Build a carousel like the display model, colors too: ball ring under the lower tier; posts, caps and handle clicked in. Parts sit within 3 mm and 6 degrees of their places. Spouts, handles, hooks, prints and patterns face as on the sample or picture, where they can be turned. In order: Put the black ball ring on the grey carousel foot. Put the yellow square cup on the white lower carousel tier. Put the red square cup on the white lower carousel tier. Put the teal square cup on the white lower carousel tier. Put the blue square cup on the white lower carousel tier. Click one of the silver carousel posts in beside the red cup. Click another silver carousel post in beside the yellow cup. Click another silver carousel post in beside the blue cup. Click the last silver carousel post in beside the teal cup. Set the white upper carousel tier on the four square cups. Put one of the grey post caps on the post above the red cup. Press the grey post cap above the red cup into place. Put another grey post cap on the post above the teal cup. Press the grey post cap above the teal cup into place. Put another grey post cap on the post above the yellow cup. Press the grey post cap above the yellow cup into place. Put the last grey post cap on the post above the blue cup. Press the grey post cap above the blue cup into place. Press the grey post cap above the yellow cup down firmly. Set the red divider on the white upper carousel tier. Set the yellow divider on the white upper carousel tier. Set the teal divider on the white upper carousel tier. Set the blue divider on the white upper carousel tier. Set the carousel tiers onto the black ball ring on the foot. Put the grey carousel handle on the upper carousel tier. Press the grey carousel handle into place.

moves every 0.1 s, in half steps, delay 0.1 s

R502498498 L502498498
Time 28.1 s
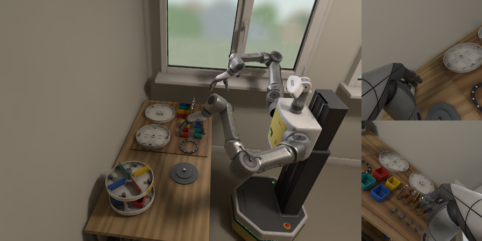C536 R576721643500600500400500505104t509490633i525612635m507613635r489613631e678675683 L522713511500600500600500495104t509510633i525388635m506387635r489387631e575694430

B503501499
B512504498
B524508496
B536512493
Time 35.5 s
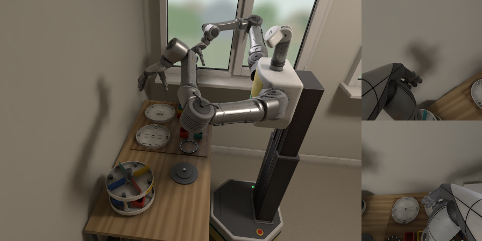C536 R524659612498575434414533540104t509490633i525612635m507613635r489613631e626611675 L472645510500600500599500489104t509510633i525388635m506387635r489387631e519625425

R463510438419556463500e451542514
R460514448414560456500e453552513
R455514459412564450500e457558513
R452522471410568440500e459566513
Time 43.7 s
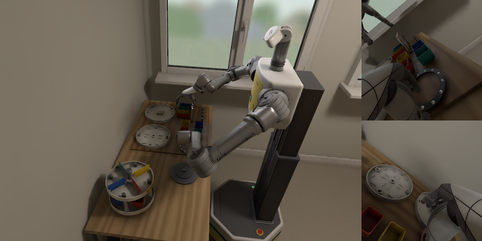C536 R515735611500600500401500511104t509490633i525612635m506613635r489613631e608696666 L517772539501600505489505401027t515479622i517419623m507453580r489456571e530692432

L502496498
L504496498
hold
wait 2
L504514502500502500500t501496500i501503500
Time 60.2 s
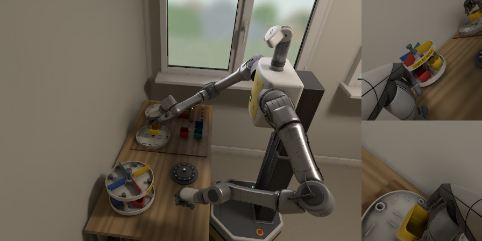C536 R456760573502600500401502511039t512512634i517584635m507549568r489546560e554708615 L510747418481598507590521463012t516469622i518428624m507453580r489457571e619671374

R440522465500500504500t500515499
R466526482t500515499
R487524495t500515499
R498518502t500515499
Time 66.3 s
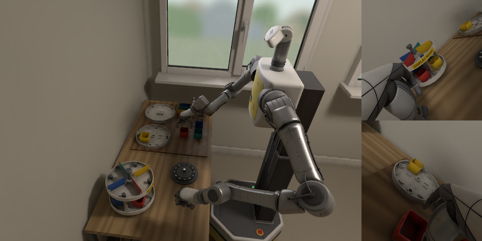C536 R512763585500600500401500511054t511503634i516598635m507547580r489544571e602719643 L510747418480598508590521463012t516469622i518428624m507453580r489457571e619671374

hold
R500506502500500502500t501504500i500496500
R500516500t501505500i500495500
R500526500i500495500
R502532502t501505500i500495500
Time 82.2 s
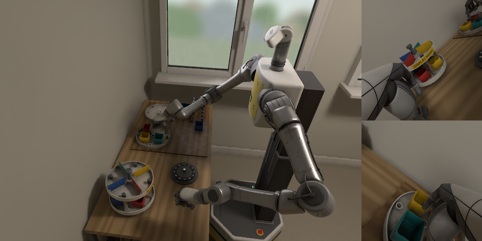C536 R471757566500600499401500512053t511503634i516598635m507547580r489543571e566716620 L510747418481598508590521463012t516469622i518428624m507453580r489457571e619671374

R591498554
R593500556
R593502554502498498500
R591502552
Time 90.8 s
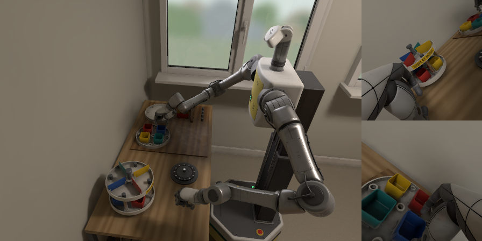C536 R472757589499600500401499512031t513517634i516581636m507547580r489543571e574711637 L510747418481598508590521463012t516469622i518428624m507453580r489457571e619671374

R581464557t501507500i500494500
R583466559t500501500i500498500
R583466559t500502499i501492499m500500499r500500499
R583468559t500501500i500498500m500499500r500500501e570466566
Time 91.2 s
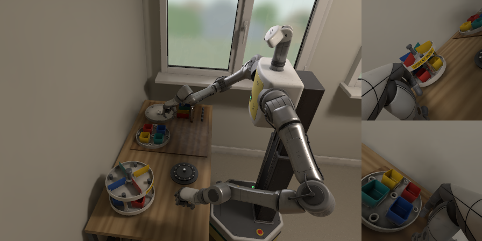C536 R489749600499600500401499512021t514524634i516575636m507547580r489543571e589708651 L511746418480598508590521463012t516469622i518428624m507453580r489457571e619671374

R583468559t501504500m500500501
R583468559r500500501
R583468559500498498500t500504499i500496499m500500499r500500499
R583472559t500501500i499500500m499500500r500500499
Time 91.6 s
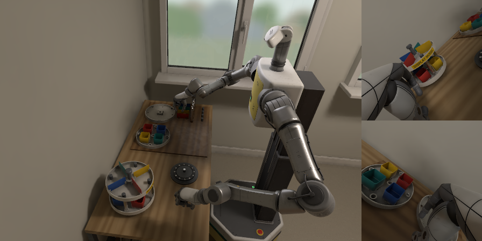C536 R506742613499600500401499512017t515527634i517573636m507547580r489543572e606699664 L510747418480598508590521463012t516469622i518428624m507453580r489457571e619671374

R585484559
R581496559m500500501
R561512543i500501500r500500501
R537524526
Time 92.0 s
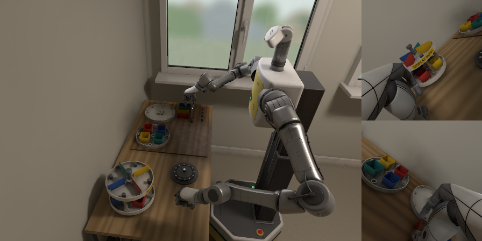C536 R523739625500600500401500511016t515528634i516573636m507547580r489543571e625688671 L511746418480598508590521463012t516469622i518428624m507453580r489457571e619671374

R518526512
R506520503
R502512500
hold
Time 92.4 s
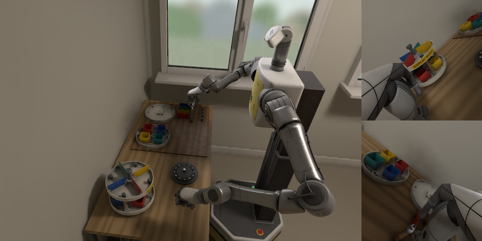C536 R527744627500600500401500511016t515528634i516573636m507547580r489543572e628690670 L510747418481598508590521463012t516469622i518428624m507453580r489457571e618671374

L504498500
hold
hold
hold
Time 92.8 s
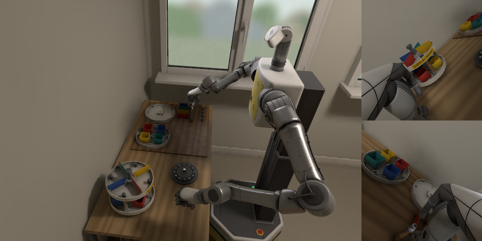C536 R527745627500600500401500511016t515528634i516573636m507547580r489543572e628690670 L511747418480598508590521463012t516469622i518428624m507453580r489457571e619671374

R502510500t501503500i500496500
R502522498t501505500i500494500
R502524498
R502518500t501504500i501494500
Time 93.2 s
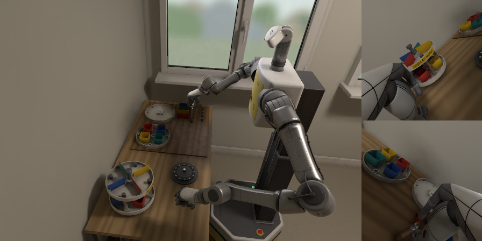C536 R527748626500600500401500511010t515532634i516568636m507547580r489543572e628692669 L511747418480598508590521463012t516469622i518428624m507453580r489457571e619671374

R502512502t501503500i501494500
Rt501503500i501494500
Rt500503500i500494500
Rt500504500i500494500
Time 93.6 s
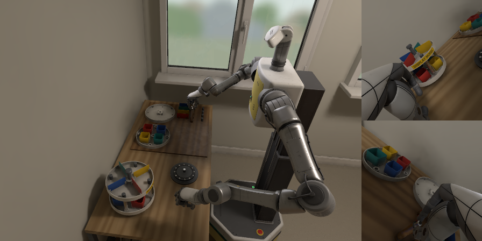C536 R527750626500600500401500511003t516535634i517561636m507547580r489543572e629693668 L511747418480598508590521463012t516469622i518428624m507453580r489457571e619671374

Rt501504500i501494499
Rt500503499i501495498r500500499
Rt501510497i502489496m500500497r500500497
Rt502516494i503484493
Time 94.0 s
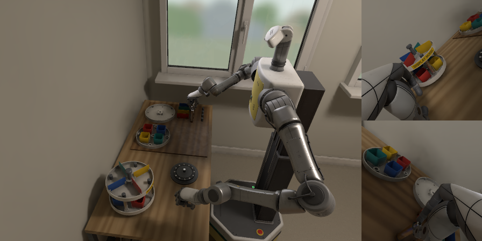C536 R527750626500600500401500511001t516536634i518559636m507547580r489543571e629693668 L511747418480598508590521463012t516469622i518428624m507453580r489457571e619671374

R502494500t502517494i503483493m500500496r500500497
R502470500t502517494i503482493m500500497r500500497
R496446498t501517494i502483493m500500497r500500497e484466520
R472444487t502517495m500500497r500500497
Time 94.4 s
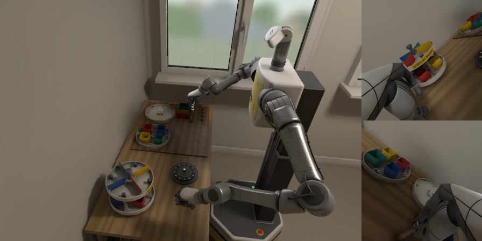C536 R526744626500600500401500511000t516537634i519558636m507547575r489543567e627690670 L511746418480598508590521463012t516469622i518428624m507453580r489457571e619671374

R444460472t502516495m500500497r500500497
R419474461t501516495m500500497r500501497
R408482454500498502500t501511497i502488496m500500497r500501497
R404484451t501510497i502489496m500500497r500501497
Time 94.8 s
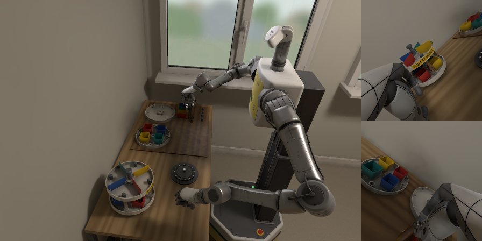C536 R510738619500600500401500511000t516537634i518558636m507547572r489544563e609694667 L510747418481598507590521463012t516469622i518428624m507453580r489457571e619671374

R406484451t501512497i502488496m500500497r500501498
R406482451t501514496i502486495m500501497
R406484453t502516495i503484494r500502499
R406484453t502517494i504482492m500501499
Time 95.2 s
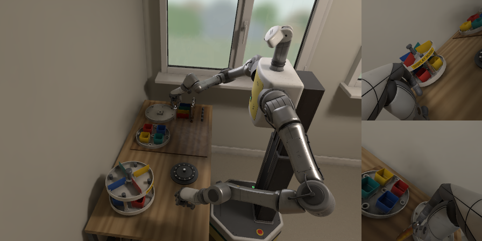C536 R489735608500600500401500510000t516537634i517559636m507548568r489546561e587699657 L511747418480598507590521463012t516469622i518428624m507453580r489457571e619671374

R406486453500500504500t501517494e407500446
R406488453t502517494i501482492e411496444
R406492453t502517494e416494437
R404496453e420492433
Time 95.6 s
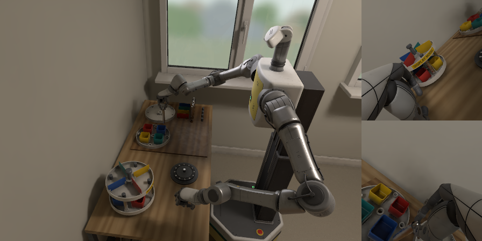C536 R468733598499600500401499510000t516537634i518558635m507548568r489547560e567698645 L511747418481598507590521463012t516469622i518428624m507453580r489457571e619671374

R404498455i503484493
R406498455500500504500
R406498455
R408502456
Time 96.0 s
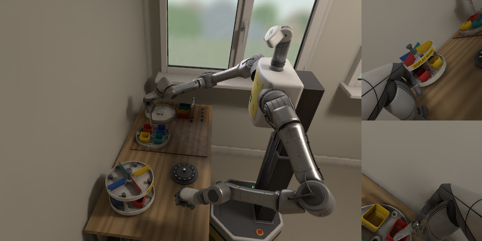C536 R447733587499600500401499510000t516537634i522558636m507548568r489547560e550695629 L510747418481598508590521463012t516469622i518428624m507453580r489457571e619671374

R415510458
R436530469
R462546484
R486542498t504517495i499482493
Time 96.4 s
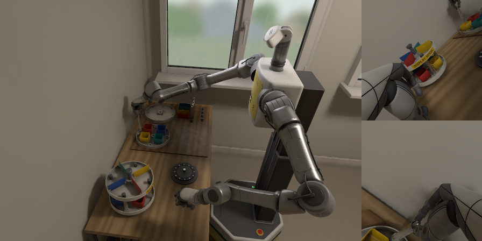C536 R432739580499600500401499510000t516537634i522558636m507549568r489547560e540691614 L510747418481598508590521463012t516469622i518428624m507453580r489457571e619671374

R498526504t505517495
R505514505t505517494
R504504504498500504500t505517494i500482492
Rt505517494
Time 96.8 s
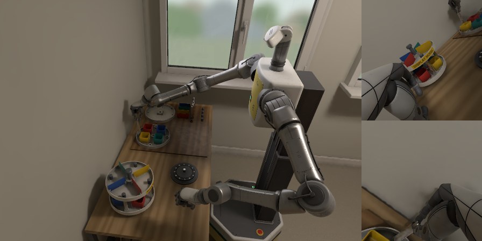C536 R432743580497600500401497510000t516538634i519558636m507549568r489547560e541693613 L511747418480598508590521463012t516469622i518428624m507453580r489457571e619671374

Rt505517494i502483493
Rt505512497i502489496
Rt504507498i501493498
Rt504507498
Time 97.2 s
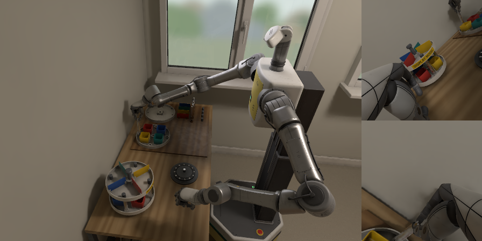C536 R432743580496600500401497510000t516537634i517559636m507549568r489547560e541693613 L510747418480598508590521463012t516469622i518428624m507453580r489457571e619671374

Rt504507498i501492497
R504498504t504507498m500500501r500500501
Rt504507498
Rt504507498
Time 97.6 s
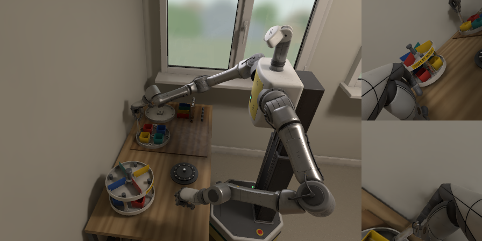C536 R432743580496600500401496510001t516537634i517559636m507549569r489547561e541693613 L510747418480598508590521463012t516469622i518428624m507453580r489457571e619671374

Rt504507498
R502500502t504508498
R502506502500502502500t504508498
R502512504t504508498
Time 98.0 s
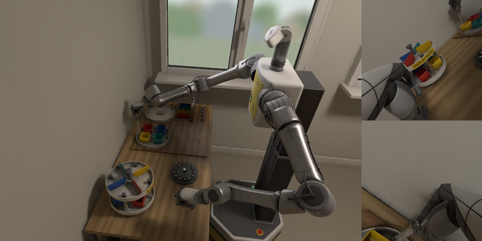C536 R432743580496600500401496511001t516537634i517559636m507549569r489547561e542694613 L510747418480598508590521463012t516469622i518428624m507453580r489457571e619671374

R502518504t504508498
R502520504498500502500t504508498
R502518502t504508498e500502496
R502510502t504508498
